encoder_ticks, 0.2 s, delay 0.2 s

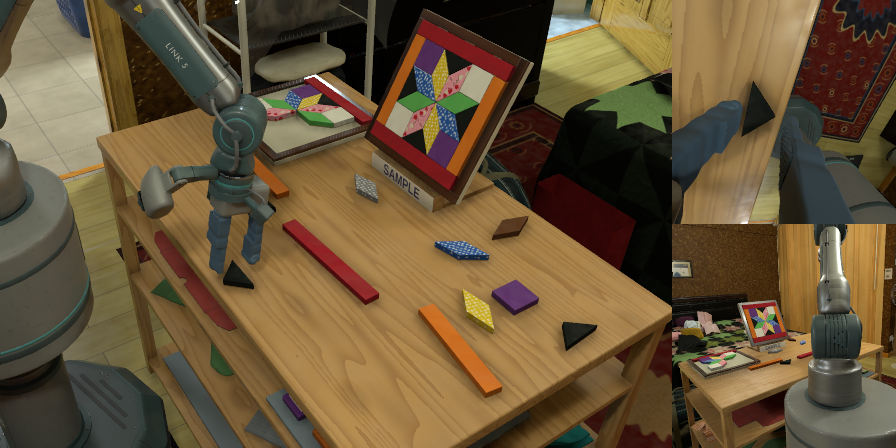R joints 61 30 113 -13 46 -126, 220 -418 55, -22 6 -97, -94 24 23, 47. Torso joints 79. Base. Camera -348 -1160 840, 60 52 -61, 66 -75 2
2738,2392,3335,1902,2576,609,47,79,0,0,2048

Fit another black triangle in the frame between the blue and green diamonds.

2737,2395,3336,1902,2572,610,47,79,0,0,2048
